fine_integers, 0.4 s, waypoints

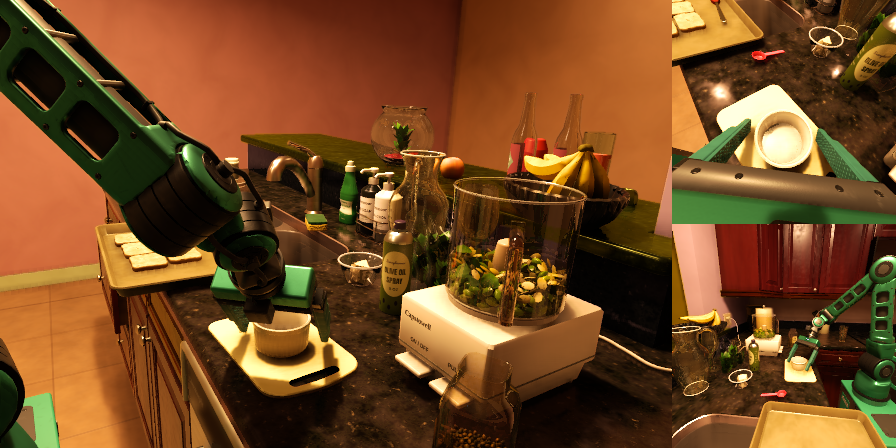R 669 -81 32, 45 47 -76, 72 -69 0, 120. Camera 348 -684 394, 54 79 -27, 83 -56 4
66941,-8059,3152,-24956,-10692,-9227,11999

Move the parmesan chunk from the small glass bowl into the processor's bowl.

68334,-7551,10744,-25242,-10277,-9355,11099
